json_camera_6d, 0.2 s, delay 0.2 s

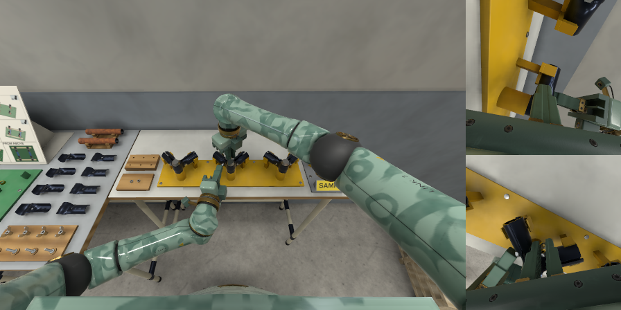R -9 4 651, 1 64 77, 76 -51 41, 9. L -49 50 633, 18 -70 69, -10 -71 -70, 0. Base. Head 0 50. Camera 587, 0 -64 -77
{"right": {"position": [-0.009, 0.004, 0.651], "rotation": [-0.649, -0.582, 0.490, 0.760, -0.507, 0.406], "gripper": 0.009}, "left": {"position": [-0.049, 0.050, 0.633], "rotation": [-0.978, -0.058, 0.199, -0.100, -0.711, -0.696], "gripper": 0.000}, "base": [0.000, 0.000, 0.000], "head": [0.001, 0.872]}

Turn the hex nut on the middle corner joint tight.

{"right": {"position": [-0.013, 0.006, 0.649], "rotation": [-0.652, -0.580, 0.489, 0.759, -0.500, 0.417], "gripper": 0.000}, "left": {"position": [-0.053, 0.038, 0.628], "rotation": [-0.978, -0.058, 0.200, -0.100, -0.712, -0.695], "gripper": 0.000}, "base": [0.000, 0.000, 0.000], "head": [0.002, 0.872]}
